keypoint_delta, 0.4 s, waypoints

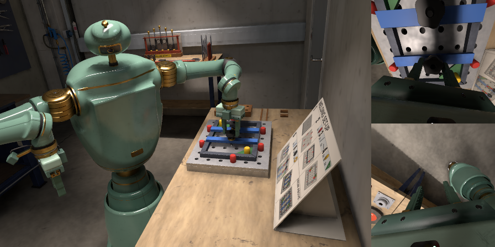R -439 503 708, 1 100 -1, -60 1 80, 50. L 136 569 1094, 0 100 1, 84 1 -54, 46. Base. Camera 674, -4 42 91, 99 10 0

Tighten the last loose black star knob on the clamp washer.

R500500500 L501500500509500495489500504 B500500500
